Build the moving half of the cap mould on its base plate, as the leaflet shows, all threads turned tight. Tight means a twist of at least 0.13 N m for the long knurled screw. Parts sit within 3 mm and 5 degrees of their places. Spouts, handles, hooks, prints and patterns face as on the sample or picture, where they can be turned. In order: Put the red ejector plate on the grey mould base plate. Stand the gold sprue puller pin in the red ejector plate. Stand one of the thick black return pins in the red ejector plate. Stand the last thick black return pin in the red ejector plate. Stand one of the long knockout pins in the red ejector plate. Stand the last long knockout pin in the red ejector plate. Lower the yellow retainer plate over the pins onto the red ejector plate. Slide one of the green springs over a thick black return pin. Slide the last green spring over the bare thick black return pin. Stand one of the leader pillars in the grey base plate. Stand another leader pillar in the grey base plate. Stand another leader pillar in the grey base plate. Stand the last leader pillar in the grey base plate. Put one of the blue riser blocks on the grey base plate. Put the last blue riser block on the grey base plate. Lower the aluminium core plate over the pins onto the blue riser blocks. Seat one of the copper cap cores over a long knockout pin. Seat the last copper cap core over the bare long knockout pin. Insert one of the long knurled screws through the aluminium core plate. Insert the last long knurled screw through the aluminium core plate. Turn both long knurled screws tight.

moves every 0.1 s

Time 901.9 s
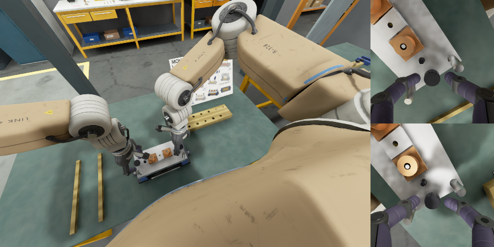C554 R493627308500600499522500597036t500473646i500526646e528528335 L448627290500600500478500403036t500527646i500474647e410532263 E468555

R500499499500501500500t500505500i500495500 L500499499500501500500t500494500i500506500
R500499499500502500500t500503500i500496500 L500499499500503500500
R500499499500504500500t500514496i500480494 L500498499500504500500t500494500i500506500
R500498498500508500500t500504500i500496500 L500498498500508500500t500494500i500506500
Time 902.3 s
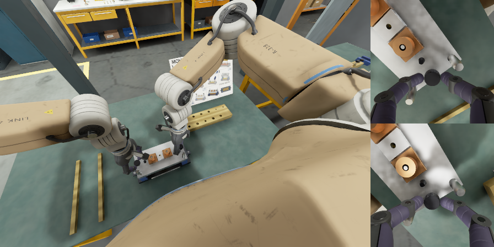C554 R493627308500600499527501596020t500481644i500518645e528528335 L448627290500600500473500404024t500520646i500480647e410532263 E468555

R500498498500525500500t500503501i500498501 L500499498500526500500t500492497i500512496e503492501
R500499498500544500500t500507498i500489496e502504501 L500499499500544500500t500484494i500523491
R501499498501553500500t500520491i500469485 L500499499500552500500t500484493i500524489
R501499498501555500500t500528484i500458473 L500498499500555500500t500486494i500520491
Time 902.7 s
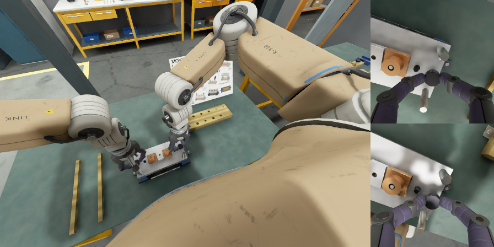C554 R493627308500600500580500559018t500483645i500517645e529529335 L448627290499600500419499441018t500518646i500483646e412528263 E468555

R500498498500555500500t500525487i500462477 L500498499500554500500t500487495i500519492e506487501
R500498498500554500500t500525487i500462478 L500498499501553500500i500518493
R500498498500555500500t500524488i500464479 L500498499501555500500t500488495i500517493
R499498498500555500500t500523489i500464480 L500498499500555500500
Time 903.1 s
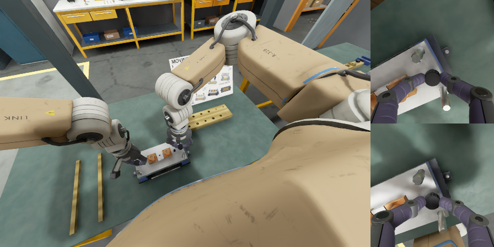C554 R493627308500600500598500481017t500483644i500517645e530533336 L448627290499600500402499519019t500518646i500483646e414523264 E468555

R499498498500555500500i500465481e500501500 L500498499500555501500t500488496i500516494e506494501
R499498498500550500500t500522490i500466482e497493499 L501498499500550500500e504498501
R499498498500532500500 L501498499500532500500
R499498498500512500500
